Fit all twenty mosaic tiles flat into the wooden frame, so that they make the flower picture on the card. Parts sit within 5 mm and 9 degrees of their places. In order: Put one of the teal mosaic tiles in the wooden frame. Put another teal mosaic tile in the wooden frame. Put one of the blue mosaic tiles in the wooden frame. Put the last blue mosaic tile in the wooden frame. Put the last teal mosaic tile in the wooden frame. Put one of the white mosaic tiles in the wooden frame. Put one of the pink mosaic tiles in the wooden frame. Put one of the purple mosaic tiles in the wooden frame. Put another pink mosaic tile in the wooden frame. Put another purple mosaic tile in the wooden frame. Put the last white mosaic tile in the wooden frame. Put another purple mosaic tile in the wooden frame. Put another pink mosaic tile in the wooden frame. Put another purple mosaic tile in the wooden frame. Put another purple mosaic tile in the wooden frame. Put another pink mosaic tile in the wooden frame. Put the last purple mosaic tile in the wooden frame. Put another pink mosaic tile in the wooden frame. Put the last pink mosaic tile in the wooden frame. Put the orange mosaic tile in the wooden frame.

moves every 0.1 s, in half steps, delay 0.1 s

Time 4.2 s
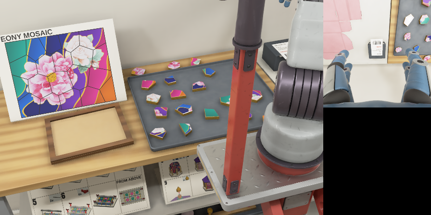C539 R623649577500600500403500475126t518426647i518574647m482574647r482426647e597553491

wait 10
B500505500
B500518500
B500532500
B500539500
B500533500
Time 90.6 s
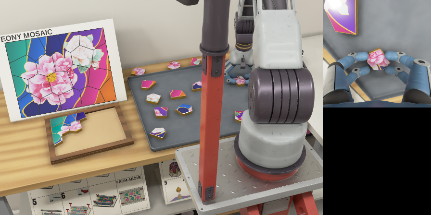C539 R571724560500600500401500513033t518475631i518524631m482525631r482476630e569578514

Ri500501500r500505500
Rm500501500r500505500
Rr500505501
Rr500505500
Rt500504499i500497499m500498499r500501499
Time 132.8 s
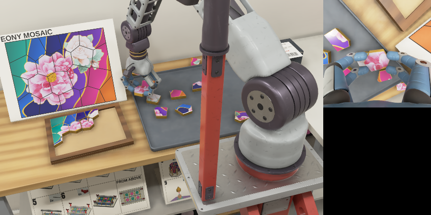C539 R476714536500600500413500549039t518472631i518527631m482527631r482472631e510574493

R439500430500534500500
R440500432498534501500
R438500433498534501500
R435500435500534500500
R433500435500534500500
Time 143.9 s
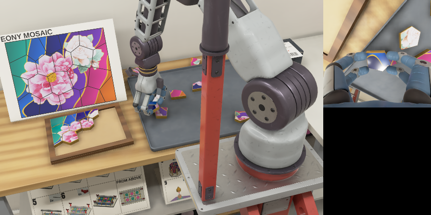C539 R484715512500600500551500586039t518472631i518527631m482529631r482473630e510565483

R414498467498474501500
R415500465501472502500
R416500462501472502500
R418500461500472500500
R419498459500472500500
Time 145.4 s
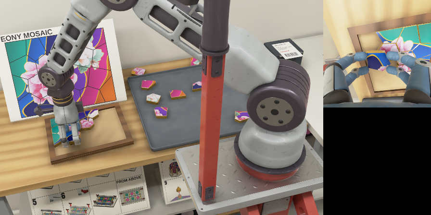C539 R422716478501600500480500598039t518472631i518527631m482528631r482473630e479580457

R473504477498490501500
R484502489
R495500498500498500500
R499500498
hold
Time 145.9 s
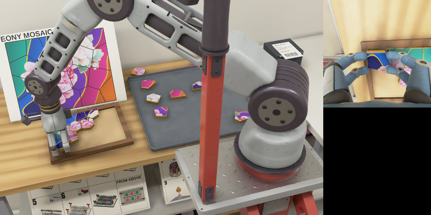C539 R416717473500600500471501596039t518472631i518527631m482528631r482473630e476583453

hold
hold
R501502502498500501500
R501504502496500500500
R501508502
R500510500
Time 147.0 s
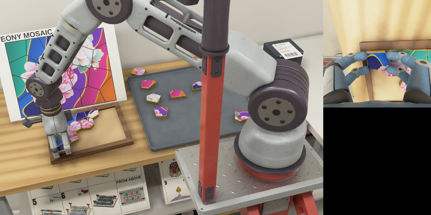C539 R416720473500600498471502596039t518472631i518527631m482528631r482473630e475585455

R501508502i500492496m500493498r500504499
hold
R498502501
hold
hold
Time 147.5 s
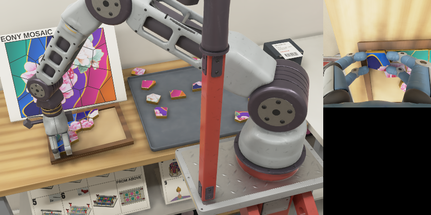C539 R416721474500600498471502596039t518472631i518527630m482528630r482472631e475586455

hold
Rt500503499i500497499m500497499r500503499
Rt500499500i500499500m500499500r500501500
Ri500501500m500501500r500499500
R500500500
Rt500498500i500502500m500502500r500498500
Ri500502500m500503500r500498500
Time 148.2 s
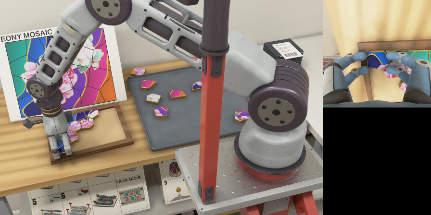C539 R416721473500600498471502596040t518471631i518527630m482528630r482472631e475586455

Rt500496501i500504500m500505502r500496500
hold
Rm500504502
R500498500m500504502
R502496499500498500500m500504502
R502494499503498501500m500504502
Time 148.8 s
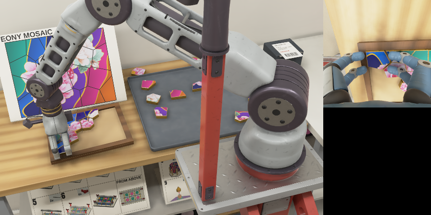C539 R416721474500600498471502596049t518466632i518531630m482532631r482468631e475586455

R511488504503496501500
R524482511503494501500i500501501m500499499r500499501
R551478528502486499500
R581478541500476500500t500501499i500501501
R606476559500470500500t500501500m500499500
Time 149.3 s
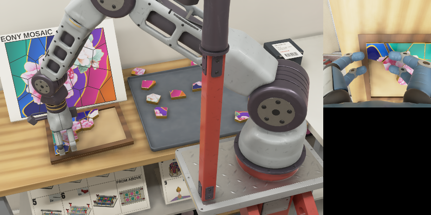C539 R421717476500600500465500594049t518466632i518532631m482534632r482467632e478581456

R620480570500466500500t500501500m500499500
R624486581499464498500
R623492588499462498500
R617498595502462499500
R613502599502462499500
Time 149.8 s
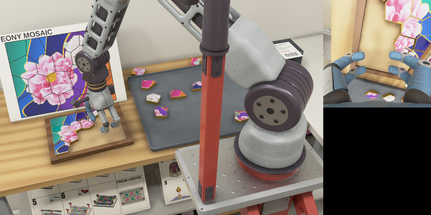C539 R451713494500600499439500579049t518468632i518532631m482533632r482467632e494569468

R609506606501462497500
R602510611499460498500
R593514610499462498500
R581516607502466499500
R562514589502472499500
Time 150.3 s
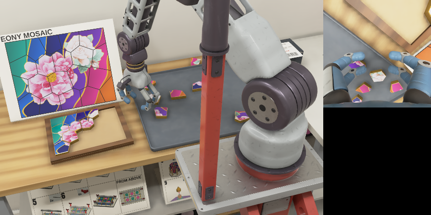C539 R478715521500600499416501554049t518468632i518532631m482533632r482467632e509569487

R544514562502480499500
R525510537502488499500
R510510518
hold
hold
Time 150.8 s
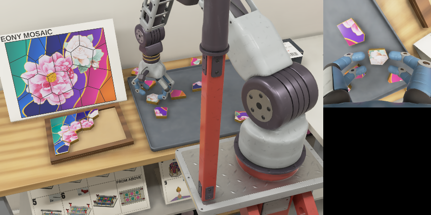C539 R488718536500600500408500540049t518468632i518532631m482533632r482467632e516573496

hold
R500510500
R499518503
R499524503
R500522500
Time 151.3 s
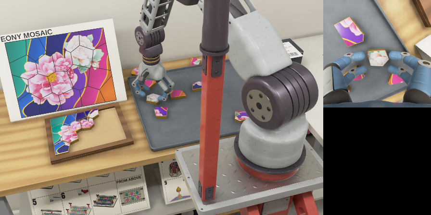C539 R488720536500600500409500540049t518468632i518532631m482533632r482467632e515575497

R500518500
R500510500
R500504500
R500502500
hold
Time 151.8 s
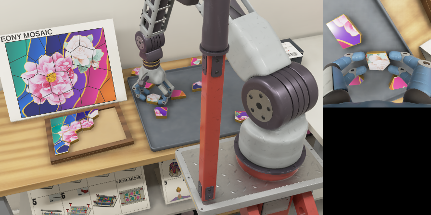C539 R488724536500600500409500540049t518468632i518532631m482533632r482467632e514577498

hold
Rt500503499i500497500m500496499r500504499
Rt500504499i500495500m500495499r500505499
Rt500504499i500496499
Ri500496499m500496499r500503499
Ri500499499m500495499r500505499
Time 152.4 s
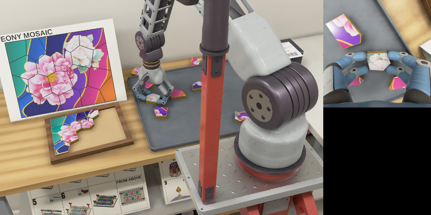C539 R488724536500600500409500540042t518471631i518529631m482529631r482471631e514577498

Rt500502500m500495500r500505500
Rt500501500m500499500r500505500
Rm500501500r500502500
Rt500503499i500496499m500496498r500503498
Rt500504498i500493498m500493497r500505497
Rr500505498
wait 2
R500496500m500493497
R500492500
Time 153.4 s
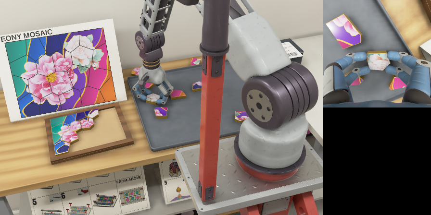C539 R488724536500600500409500540041t518472630i518528630m482527631r482475630e514577498

R500484500
R499476498
R492472491500498500500
R483472481500494500500
R468476466500490500500
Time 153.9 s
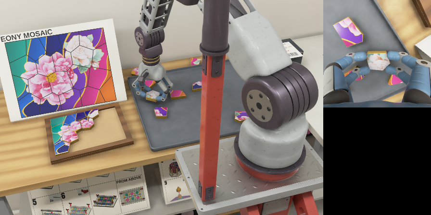C539 R488719536500600500408500540041t518471631i518528630m482527631r482475630e515574496

R456478454500488500500
R443488444498486501500
R436492443498484501500
R430500443500482500500
R427500447500482500500
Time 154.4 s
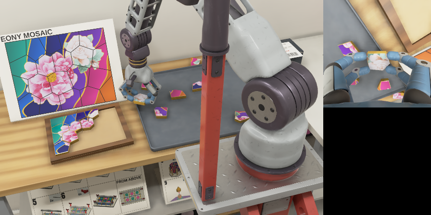C539 R476715524500600500404500530041t518471631i518528630m482527631r482475630e508570487

R424504450500484500500
R422504455500484500500
R422506460498482501500
R424506465498484501500
R433506472500486500500
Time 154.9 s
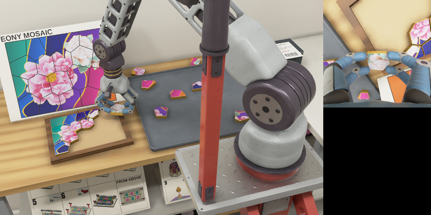C539 R456715512500600500401500514041t518471631i518528630m482527631r482475630e497573479

R447504477500490500500
R467504488500494500500
R482502495499496503500
R493502499
hold
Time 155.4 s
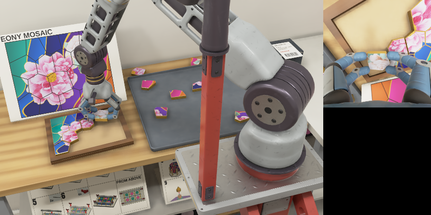C539 R444717507500600500400500506041t518471631i518528630m482527631r482475630e491577475

R500500500
hold
hold
R498502501501500497500
hold
R497506499499502498500
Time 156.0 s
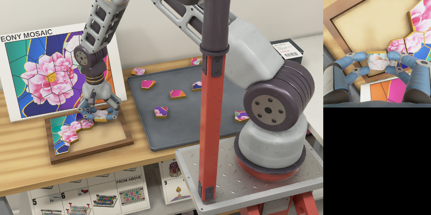C539 R444717507501600500400501506041t518471631i518528630m482527631r482475630e491577475

R500508500
R500510500499500498500
R500510500
R498510501
R496510502
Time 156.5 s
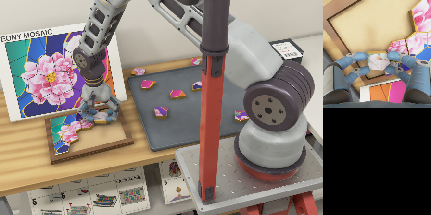C539 R444719507502600499400502506041t518471631i518528630m482527631r482475630e489579476

R496508502
R496508500
hold
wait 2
Rt500502499i500497499m500497499r500503499
Rt500500499i500499500m500499500r500501500
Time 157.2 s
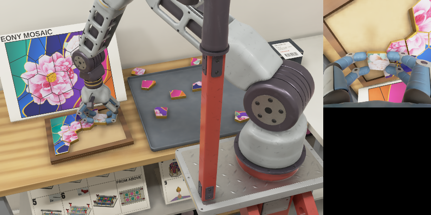C539 R443721507502600499400502506041t518471631i518528630m482526630r482475630e488581476

Rt500499500i500501500m500501500r500499500
Rt500499500
Rt500498500i500502500m500502500r500498500
R500500500i500502500m500503500r500498500
Rt500497500i500505501m500505500r500496500
Rm500505500r500497500
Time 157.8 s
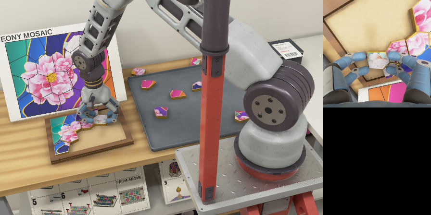C539 R443721507502600499400502506044t518469630i518529630m482528630r482473631e488581476

R500498500i500503501m500503500
Ri500502501m500501500
R500496500501500502500m500499500
R503494501502500504500i500499499r500498500
R512488503t500501500
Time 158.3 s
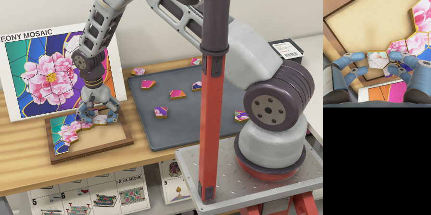C539 R443720507501600499400501506050t518467631i518533631m482532630r482470631e489581476

R528482505501502502500m500500501
R555478511500504500500
R589476518500504500500
R616478526500506500500
R634480527500508500500
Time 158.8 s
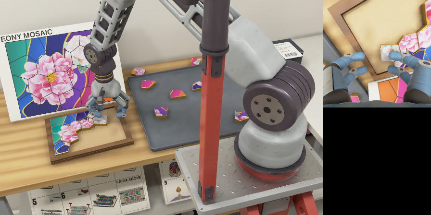C539 R454716509500600500400500508048t518468631i518532630m482531631r482469631e496574477

R641488528499508498500
R645492529499508498500
R646498531499508498500
R646500531500508500500
R643500530502506499500
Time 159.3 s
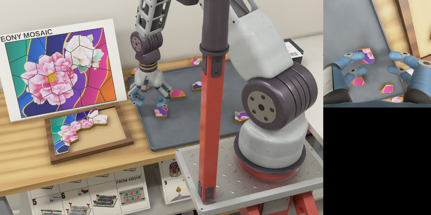C539 R490713517499600500401499515048t518468631i518532630m482531631r482469631e515564486

R643500530501506497500
R643500530499508498500
R644500531499508498500
R646500531501508497500
R644504531501508497500
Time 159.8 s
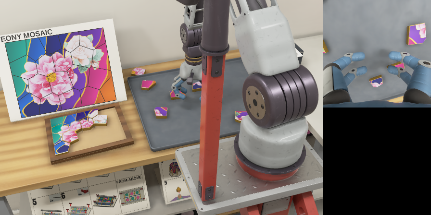C539 R527713524499600500402499521048t518468631i518532630m482531631r482469631e538560495

R646508531499508498500
R644512531499508498500
R639514529502508499500
R627514528502506499500
R605514522499506498500
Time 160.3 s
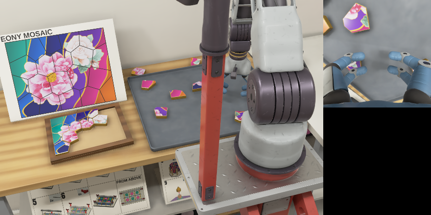C539 R564715532499600500404499528048t518468631i518532630m482531631r482469631e564562501

R574514516
R541512509501502497500
R518510505
hold
hold
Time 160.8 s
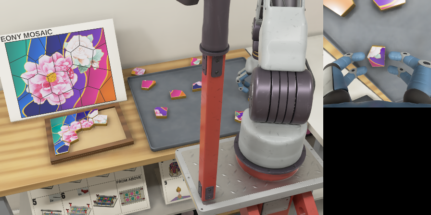C539 R581718536500600500405500531048t518468631i518532630m482531631r482469631e576566503

R500500500
hold
hold
R498508501t500500501m500499500
R496518502t500502500i500496499m500496498r500504499
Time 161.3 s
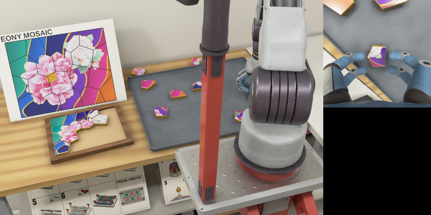C539 R581718536500600500405500531048t518468631i518532630m482531631r482469631e576566503

R498524501t500501500i500499501m500498500r500501500
R500522500i500499500m500498500r500502500
R500516500t500503499i500496499m500496499r500504499
R500510500t500501500i500499500m500501500r500500501
Rt500501500r500499500
